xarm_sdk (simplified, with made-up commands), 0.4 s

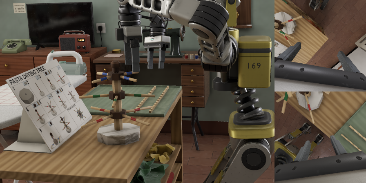R 322 -128 1038, 3 26 -97, 78 -61 -14, 60. L 299 345 1135, 0 0 -100, -42 91 0, 110. Base. Camera -48 1684 1391, 24 -94 -24, -97 -23 -4
right.set_servo_cartesian([322.4, -128.0, 1038.2, -171.9, -12.8, 49.8])
right.set_gripper_position(461)
left.set_servo_cartesian([299.4, 344.8, 1135.0, -179.8, -0.1, -155.0])
left.set_gripper_position(850)
base.move(0.0, 0.0, 0.0)

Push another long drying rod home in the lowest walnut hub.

right.set_servo_cartesian([323.3, -128.6, 1040.6, -172.1, -12.3, 49.7])
left.set_servo_cartesian([299.5, 344.6, 1134.9, -179.8, -0.1, -155.0])
